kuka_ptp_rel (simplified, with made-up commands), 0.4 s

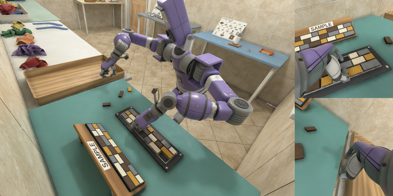R joints 131 65 -90 125 -117 75 -116, 517 -212 53, 0 0 -100, 100 1 0, 15, tips 17 26 106, 17 68 107, 7 44 74, -10 40 66. L joints 122 72 -88 119 70 -57 70, 529 216 19, -4 -38 -92, -98 -15 11, 17, tips 17 -23 107, 18 -67 108, 7 -44 66, -10 -41 59. Torso joints 296. Base. Camera 805 610 605, -47 -60 -64, -83 54 10

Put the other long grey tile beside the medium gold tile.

R: GRIP(15.6)
L: PTP_REL {A1 0.99, A2 -0.01, A3 0.88, A4 0.35, A5 1.22, A6 -1.48, A7 -0.15}
L: GRIP(18.8)
